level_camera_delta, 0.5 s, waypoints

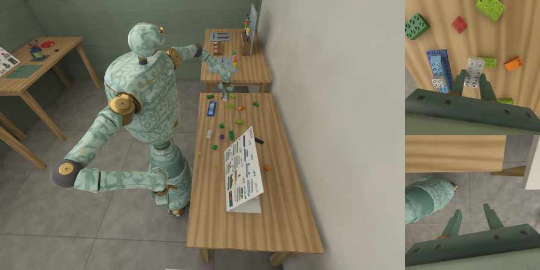R -197 864 362, 0 100 -1, 17 -1 -99, 50. L 164 986 1303, 2 100 -1, 90 -2 -44, 31. Base. Camera 1087, -2 74 67, 100 3 0

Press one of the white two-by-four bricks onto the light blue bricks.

R500500500 L387519509500467501490 B500500500
